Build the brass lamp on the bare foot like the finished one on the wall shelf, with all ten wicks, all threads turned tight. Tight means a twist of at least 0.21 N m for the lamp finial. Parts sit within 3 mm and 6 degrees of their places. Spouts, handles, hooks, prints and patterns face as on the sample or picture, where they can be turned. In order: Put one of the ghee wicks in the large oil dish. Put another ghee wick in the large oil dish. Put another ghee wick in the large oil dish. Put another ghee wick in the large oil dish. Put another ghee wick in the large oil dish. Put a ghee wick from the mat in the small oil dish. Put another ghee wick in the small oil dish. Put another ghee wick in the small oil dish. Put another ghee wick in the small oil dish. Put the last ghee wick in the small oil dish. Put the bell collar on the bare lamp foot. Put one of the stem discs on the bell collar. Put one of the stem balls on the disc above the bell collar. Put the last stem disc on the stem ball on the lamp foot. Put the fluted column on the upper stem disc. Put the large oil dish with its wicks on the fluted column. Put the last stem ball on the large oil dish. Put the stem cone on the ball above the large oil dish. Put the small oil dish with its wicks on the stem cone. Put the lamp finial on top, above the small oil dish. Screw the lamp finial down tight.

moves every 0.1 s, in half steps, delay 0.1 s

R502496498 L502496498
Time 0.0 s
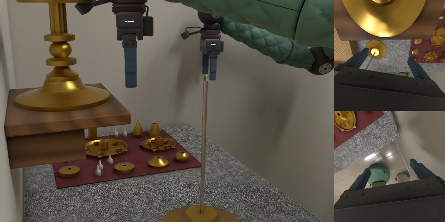C516 R535561578500600500489500599110e647551616 L481537436500600500489500599110e590505375

L506494499499502504500
L514488502497504508500
L523482505494508513500
L531474511493512519500
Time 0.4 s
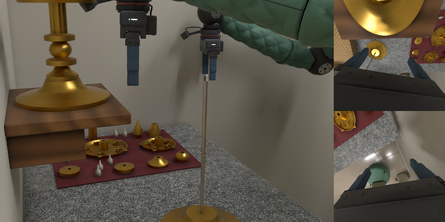C516 R535561578500600500489500599110e647551616 L483535437496600498491501600110e591505374

L541464508493514523500
L554452506490516525500
L559442500491514523500
L559440498493512521500
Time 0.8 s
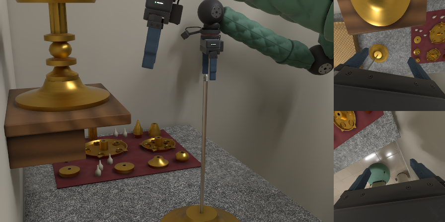C516 R535561578500600500489500599110e647551616 L491528438479598493501507600110e597506366

L553444496493510517500
L545454496494510513500
L535464497497508510500
L525476498499504506500
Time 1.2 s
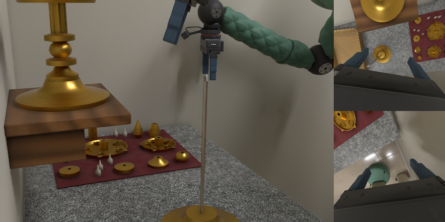C516 R535561578500600500489500599110e647551616 L501517438467594491507512599110e602504358

L514484498500502502500
hold
hold
hold
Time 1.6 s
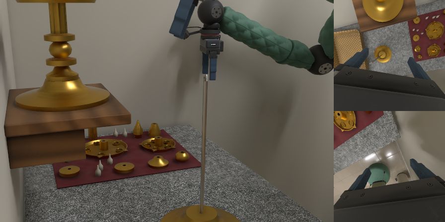C516 R535561578500600500489500599110e647551616 L503515438466593491508513599110e604504355

hold
hold
hold
L504496499
L507494497
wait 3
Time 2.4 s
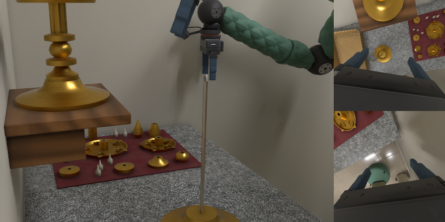C516 R535561578500600500489500599110e647551616 L504514438466593491508513599110e604503355

B501502500
B504509502
B508520505
L499500492 B513531507
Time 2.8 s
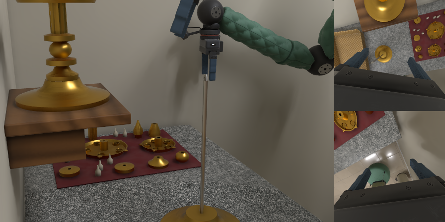C516 R534561576500600499489501599110e646551614 L504514436466593490508513599110e604504353

B517541509
B520548511
B522555514
B524559514
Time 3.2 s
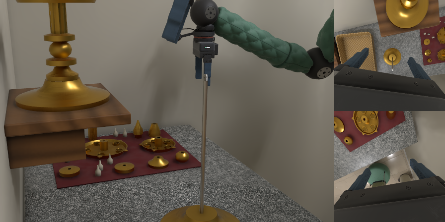C516 R526561551500600500486500599110e638551596 L500515410466594490505513599110e604503334

B525562515
B524560514
B522556514
B520549512
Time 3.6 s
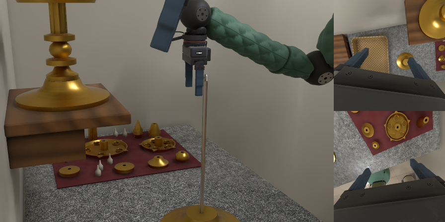C516 R517561518500600500482500598110e628551568 L496515376466594488501513599110e603503305

B518543511
B514533508
B509523505
B505511503
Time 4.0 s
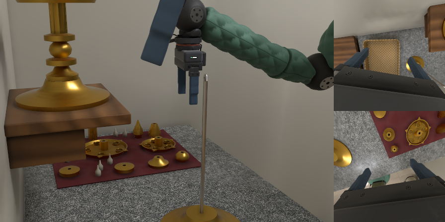C516 R512561496500600500479500598110e620551548 L495515353467594488498512599110e603503284

hold
hold
hold
hold
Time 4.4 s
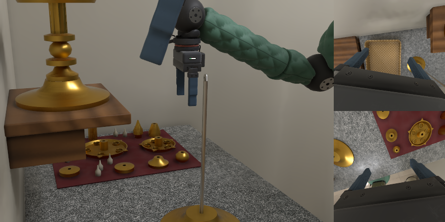C516 R511561495500600500479500598110e619551544 L495514353467593487498513599110e603503280

hold
hold
hold
hold
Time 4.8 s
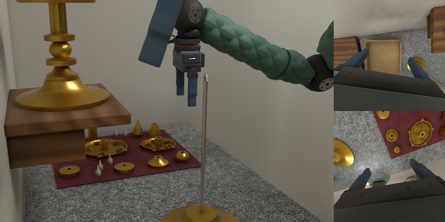C516 R511561494500600500479500598110e619551544 L495515352467594487498513599110e603503280

hold
hold
R486506497499502504460e477488509
R466518489500504506460e465476524
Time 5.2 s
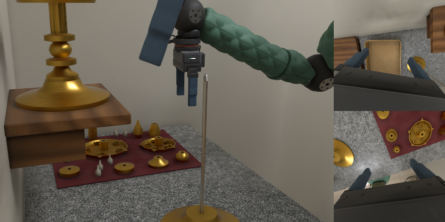C516 R511561495500600500479500598110e619551544 L495514352467593487498513599110e603503280

R442530485499508510460e448464532
R426540481499510512460e447476507
R416546481498512516460e451496473
R413550476498512518478
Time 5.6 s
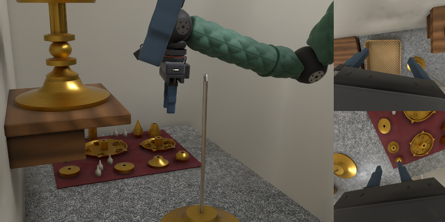C516 R498569492493600500484499599033e612545549 L495514352467593487498513599110e603503280

R411548475499514518500 L504496499
R411548475500514516500
R409548475498512516500
R407550476498512518500
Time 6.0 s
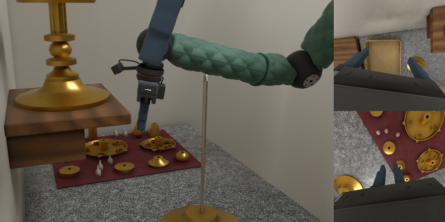C516 R479580487482598500494499600021e604547540 L495514352467593487498513599110e603503280

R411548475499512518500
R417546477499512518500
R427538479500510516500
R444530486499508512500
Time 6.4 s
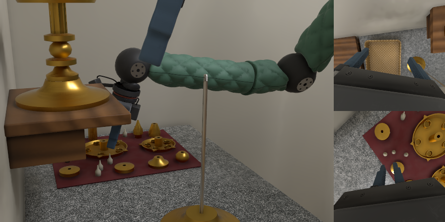C516 R461590483471596501503500600021e596548529 L495514352467593487498513599110e603503280

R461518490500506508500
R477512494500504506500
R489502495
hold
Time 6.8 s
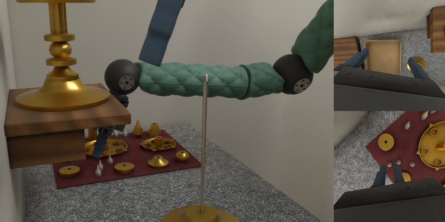C516 R453595481466594502506500600021e591548523 L495514352467593487498513599110e603503280

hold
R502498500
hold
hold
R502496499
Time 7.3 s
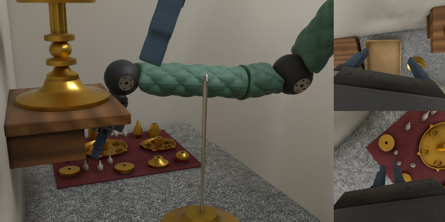C516 R453595480466594502506500600021e591548523 L495514352467593487498513599110e603503280

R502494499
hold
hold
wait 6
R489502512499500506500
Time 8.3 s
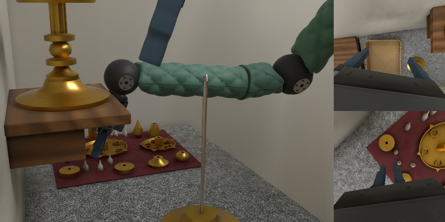C516 R453594480466594502506500600021e591548522 L495514352467593487498513599110e603503280

R474506522499498512500
R462512529500498515500
R459510531502498517500
R466508527500500515500
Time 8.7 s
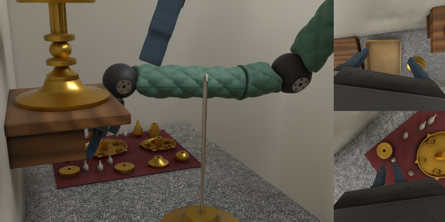C516 R446597485459591502505500600021e590547523 L495514352467593487498513599110e603503280

R482504516499500510500
R492500508
R500498502
hold
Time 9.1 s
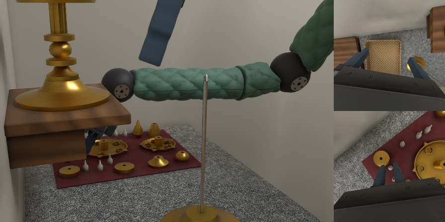C516 R442598488453588502505501600021e590546524 L495514352467593487498513599110e603503280

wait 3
R502496499
hold
hold
R502496499
hold
R502498499
R502514500
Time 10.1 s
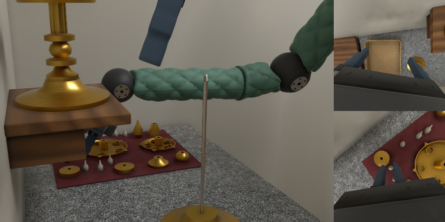C516 R442598488453588502505501600021e590546524 L495514352467593487498513599110e603503280

R502532500
R502536499
R502526499
R502512500
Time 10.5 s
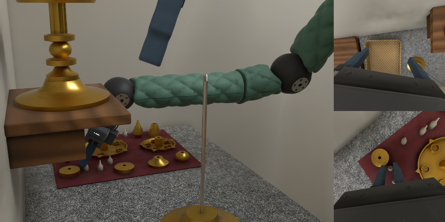C516 R442605488453588502505501600021e590547522 L495514352467593487498513599110e603503280

hold
hold
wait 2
R502496500502500500491
hold
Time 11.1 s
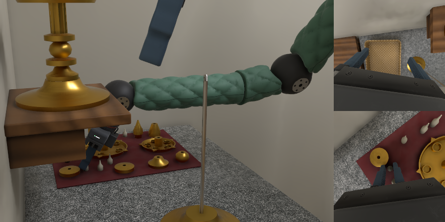C516 R442606488453588502505501600021e590547522 L495514352467593487498513599110e603503280

hold
hold
R502494500
R505482505
R506470516500502500500
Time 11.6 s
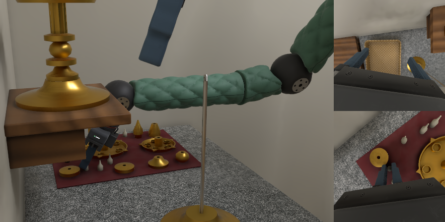C516 R442606488453588503505500600014e590547522 L495514352467593487498513599110e603503280

R513466538500508500500
R520468561500514500500
R526478577500516500500
R525486579500516500500
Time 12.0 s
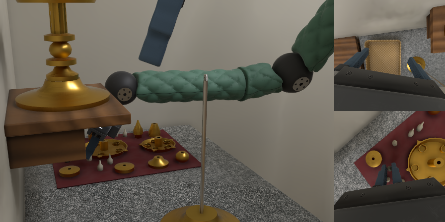C516 R444600495453588505510500599014e593547527 L495514352467593487498513599110e603503280

R522496567500514500500
R516500550500510500500
R513508532500506500500
R508508518500504500500
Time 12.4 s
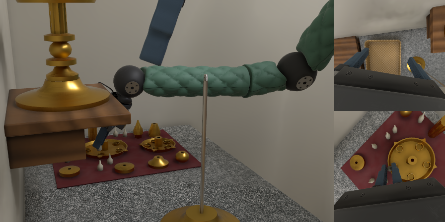C516 R448599509454588509520500598014e598547533 L495514352467593487498513599110e603503280

R504504507
hold
R502496499
hold
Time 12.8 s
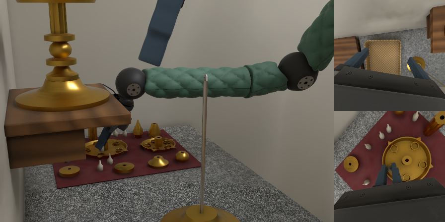C516 R449601512454588510521500598014e599548534 L495514352467593487498513599110e603503280

hold
R500504498
R500514498
R500516498
R500510498
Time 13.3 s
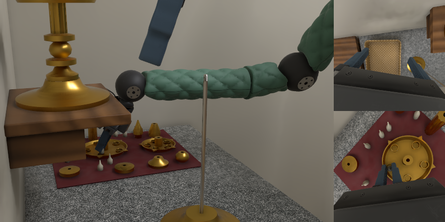C516 R449603512454588510521500598014e599548533 L495514352467593487498513599110e603503280

hold
hold
hold
R504496501
hold
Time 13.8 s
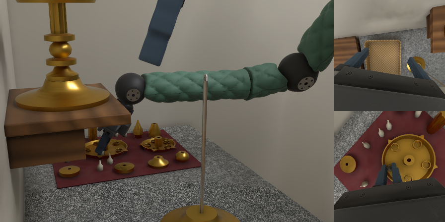C516 R449605512454588510521500598014e598548532 L495514352467593487498513599110e603503280

R504496501
hold
hold
R504496501500500500507
Re486494497
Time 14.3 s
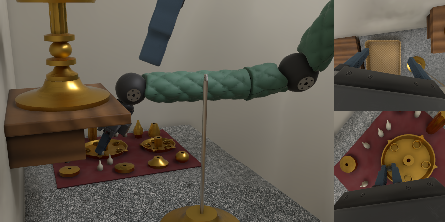C516 R449605512454588510521500598014e599548532 L495514352467593487498513599110e603503280

hold
hold
R503488497
R501470496
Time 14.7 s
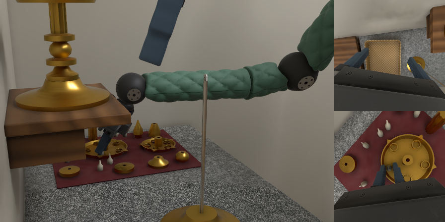C516 R449605512454588510521500598021e599548533 L495514352467593487498513599110e603503280

R485464492499500498500
R459470481498500493500
R435482471499500489500
R426490467499500487500
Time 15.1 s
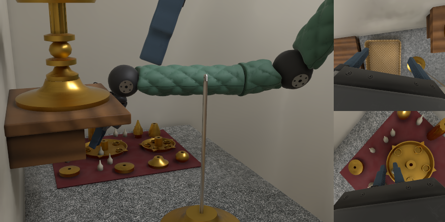C516 R444599509457590509521501598021e594546532 L495514352467593487498513599110e603503280

R429492470497500487500
R443492473497500489500
R459490481500500494500
R476494488501500496500
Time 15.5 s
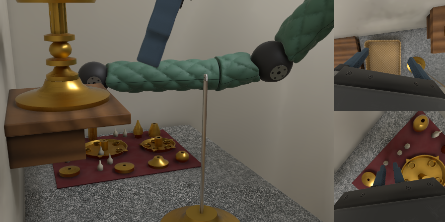C516 R429599504465593507521500598021e576538521 L495515352467594487498513599110e603503280

R485492494
hold
hold
hold
